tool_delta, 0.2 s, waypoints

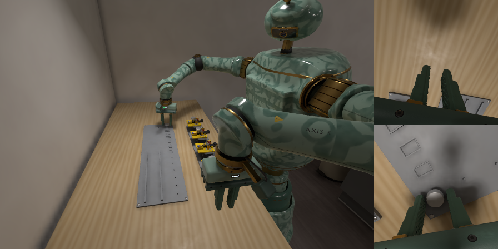R -109 468 901, 0 100 0, -100 0 9, 33. L 93 348 274, 0 100 1, -99 0 -17, 18. Base. Camera 495, 1 47 88, 100 -1 0

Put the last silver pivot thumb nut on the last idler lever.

R500500500500500500500 L500500500 B500500500
